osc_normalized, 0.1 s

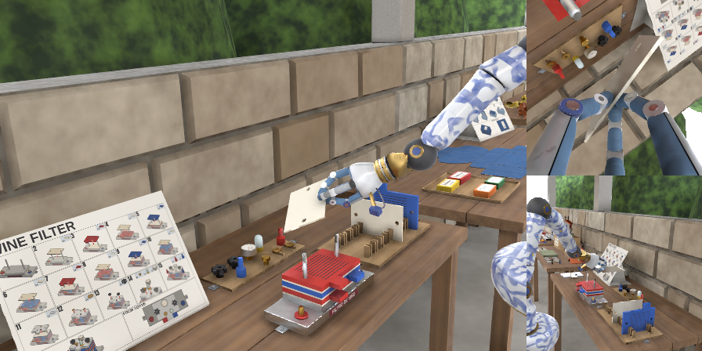R 565 313 228, 83 32 -45, 29 45 85, 0, tips 0 -9 147, 5 5 146, -6 5 145. Base. Camera -88 1308 630, 62 -73 -28, -77 -64 -5

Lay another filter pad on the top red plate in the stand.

[-0.071, 0.076, -0.001, 0.086, -0.082, -0.080, 0.91, 0.000, 0.000, 0.000, 0.000, 0.000, 0.000, 0.000, 0.000, 0.000, 0.000, 0.000, 0.000]
